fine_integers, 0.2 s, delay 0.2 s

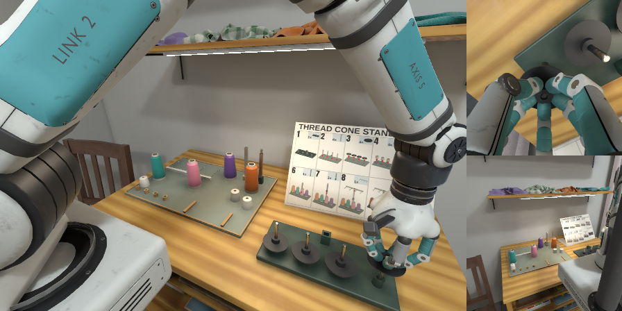R 429 -430 108, 0 -1 -100, 100 1 0, 16, tips 0 -16 147, 15 -4 147, 10 13 147, -10 13 146, -16 -5 148. Base. Camera 11 -301 490, 80 43 -42, 46 -89 -3
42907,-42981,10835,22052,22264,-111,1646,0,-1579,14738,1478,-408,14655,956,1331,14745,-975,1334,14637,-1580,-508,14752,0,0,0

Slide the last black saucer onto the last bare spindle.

42943,-42990,7471,22053,22261,-113,152,0,-723,14326,486,-131,14081,285,362,14211,-459,442,14062,-501,-87,14207,-6,-6,-1
